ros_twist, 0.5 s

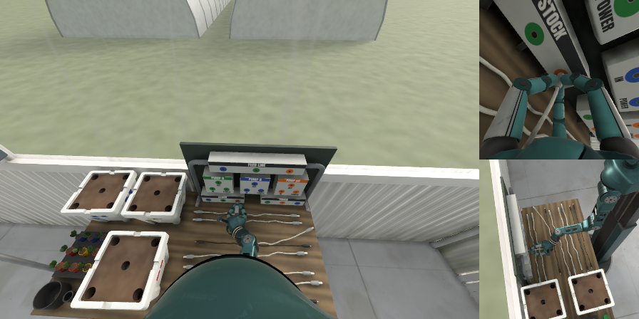R 520 -38 831, 96 -13 -23, -1 -88 48, 7, tips 0 -12 151, 10 6 150, -11 6 151. Base. Camera 100 -8 1653, 67 -7 -74, -10 -100 0

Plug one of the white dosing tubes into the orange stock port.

twist: {linear: {x: -0.015, y: 0.003, z: -0.002}, angular: {x: 0.00, y: 0.00, z: 0.00}}
gripper: {position: 0.050}
thumb: {thumb_x: 0.000, thumb_y: 0.000, thumb_z: 0.000}
index: {index_x: 0.000, index_y: 0.000, index_z: 0.000}
middle: {middle_x: 0.000, middle_y: 0.000, middle_z: 0.000}
cmd_vel: {linear: {x: 0.000, y: 0.000}, angular: {z: 0.000}}
